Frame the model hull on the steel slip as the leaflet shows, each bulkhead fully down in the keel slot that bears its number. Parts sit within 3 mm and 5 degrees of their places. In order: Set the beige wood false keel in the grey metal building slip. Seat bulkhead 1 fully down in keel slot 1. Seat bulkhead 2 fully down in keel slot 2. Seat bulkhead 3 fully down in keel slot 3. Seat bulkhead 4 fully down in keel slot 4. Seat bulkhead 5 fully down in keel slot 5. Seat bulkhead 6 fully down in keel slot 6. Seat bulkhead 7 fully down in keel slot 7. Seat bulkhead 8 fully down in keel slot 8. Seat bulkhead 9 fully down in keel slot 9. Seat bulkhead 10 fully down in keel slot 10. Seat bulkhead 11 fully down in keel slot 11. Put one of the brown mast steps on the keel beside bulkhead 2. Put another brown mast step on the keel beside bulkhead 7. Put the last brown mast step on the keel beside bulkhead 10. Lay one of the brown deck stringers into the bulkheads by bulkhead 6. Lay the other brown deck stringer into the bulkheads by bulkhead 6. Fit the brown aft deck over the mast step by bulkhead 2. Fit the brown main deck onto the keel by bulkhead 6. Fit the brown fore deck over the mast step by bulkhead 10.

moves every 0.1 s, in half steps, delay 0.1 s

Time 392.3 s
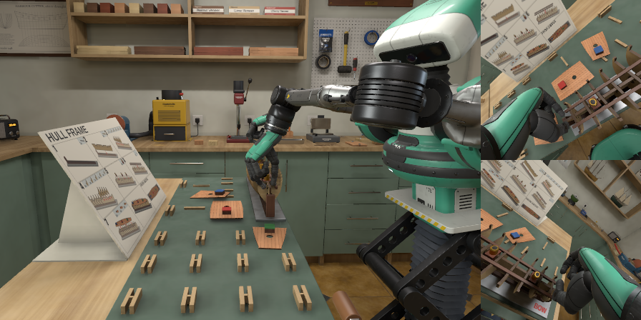C512 R517549551486599499401486497004t517533606i518561608m507543574r490540566l479539560e624520586 L519560460531595501595469503004t516467624i516440625m507456574r490460566l479461559e557504379

L500500500
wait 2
Rt500500502i500501502
Rt500493509i498510511m499501511
Rt500478517i500526517m498512532
Rt500464515i504537513m497541546
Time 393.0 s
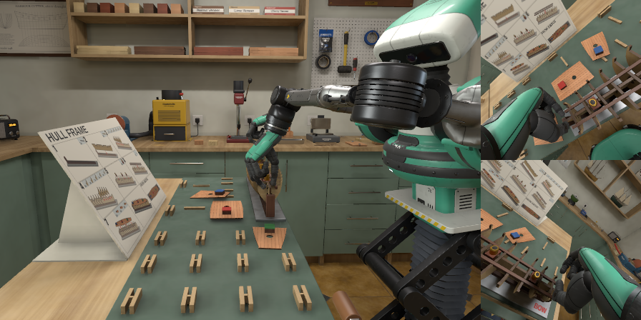C512 R517549551486599499401486497008t517531610i517564613m506543577r490540566l479539560e624520586 L519560460531595501595469503004t516467624i516440625m507456574r490460566l479461559e557504379

Rt500468508i504531504m500559536
Rt498479500i506516498m502542515
Rt498490498m502524502
hold
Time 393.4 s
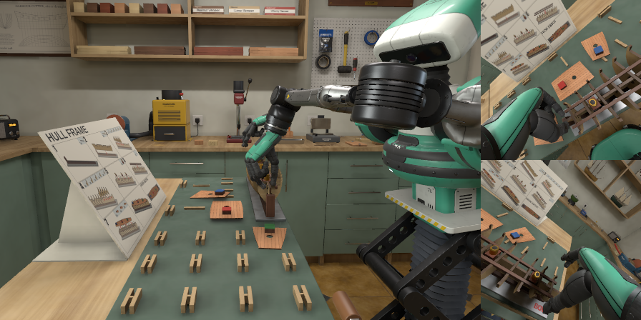C512 R517549551486599499401486497093t517493625i521603625m505597626r490540566l479539560e624520586 L519560460531595501595469503004t516467624i516440625m507456574r490460566l479461559e557504379

hold
hold
R497500495500496500500t500505501i500497500m500495499 L500490500e501488504
R491500487500490500500t500511502i500491500m500489500 L501478497
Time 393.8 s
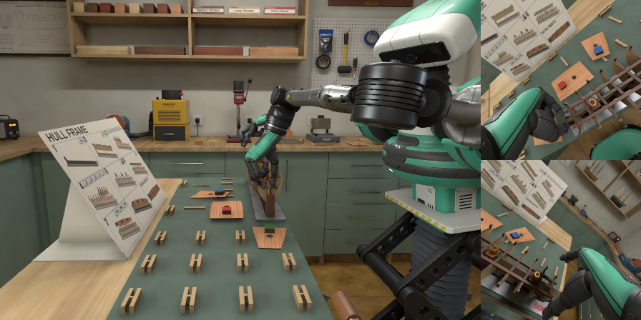C512 R516549550486599499401486496096t516490624i523600626m506604626r490540566l479539560e624520586 L519560460531595501595469503004t516467624i516440625m507456574r490460566l479461559e557503379

R480500475499480498500t499513501i500492499m500489500 L497466482499500503500
R473502465499472496500t499512500m500488500 L495460462499502506500
R466504455499464496500t500509499i500494499m500488500 L492462432500506510500
R465504449499460496500t500510500i500489500m500488500 L490470412501508512500
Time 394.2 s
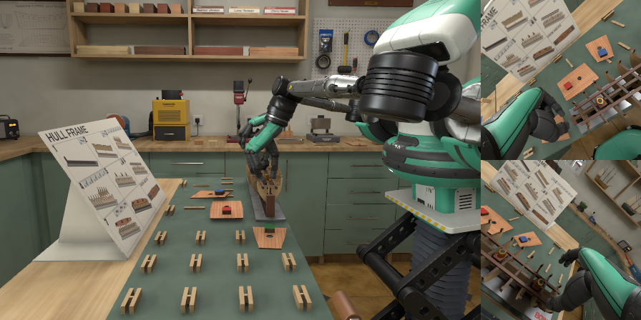C512 R513550545488599497402488482071t515504625i523591625m506590625r490540566l479539560e619519587 L519554456528596500596472503004t516467624i516440625m507456574r490460566l479461559e559500376

R464502447499460496500t500511500i500488500m500488500 L487478397500508514500e552498410
R464502447499460496500t500511500i500488500m501488500 L485482391500508514500
R462504449501460494500t500510500i500494500m501495500 L486482388501510516500
R463506450501460494500t500502500i500495500m500496500 L487484390501510516500
